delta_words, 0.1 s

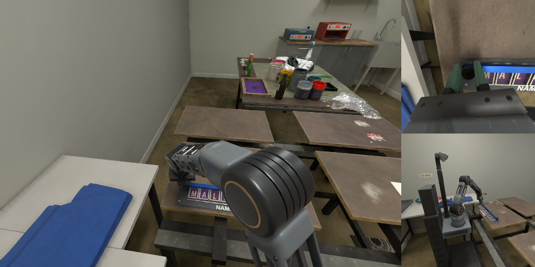R -68 572 437, -1 96 27, 100 0 4, 25. Base. Head 9 37. Camera 628, 0 61 79, 100 0 0

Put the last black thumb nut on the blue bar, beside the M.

R down 3 close 5 B500500500 E499500
